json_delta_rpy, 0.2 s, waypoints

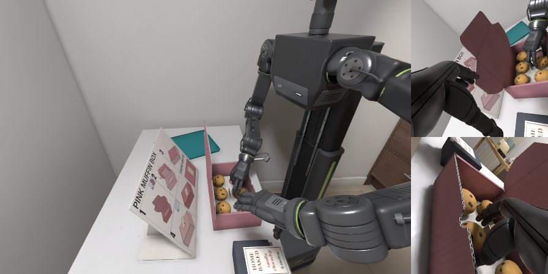R 356 101 52, 16 8 -98, 72 67 18, 56, tips 12 6 105, 20 74 106, 6 74 106, -9 35 49, -18 35 44. L 442 365 265, 10 -24 -97, -39 89 -26, 81, tips 13 10 103, 18 -89 104, 3 -90 105, -11 -90 102, -24 -88 86. Base. Camera 622 591 661, -22 -82 -54, -96 28 -4

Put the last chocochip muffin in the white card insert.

{"right": {"position": {"x": 0.1, "y": -2.6, "z": 52.2}, "rotation": {"roll": 0.0, "pitch": 0.0, "yaw": -0.5}, "grip": 0.88, "thumb": {"thumb_x": 0.1, "thumb_y": -8.1, "thumb_z": -0.1}, "index": {"index_x": 0.0, "index_y": 6.9, "index_z": 0.0}, "middle": {"middle_x": 0.0, "middle_y": 7.0, "middle_z": 0.0}, "ring": {"ring_x": 1.0, "ring_y": -2.5, "ring_z": 3.5}, "little": {"little_x": 0.5, "little_y": -1.7, "little_z": 2.5}}, "left": {"position": {"x": 0.0, "y": -0.2, "z": 0.1}, "thumb": {"thumb_x": 0.0, "thumb_y": -0.1, "thumb_z": 0.0}, "ring": {"ring_x": 0.5, "ring_y": 0.3, "ring_z": -0.2}, "little": {"little_x": -0.1, "little_y": 0.0, "little_z": 0.0}}, "base": {"forward": 0.0, "left": 0.1, "turn_left": 0.0}}
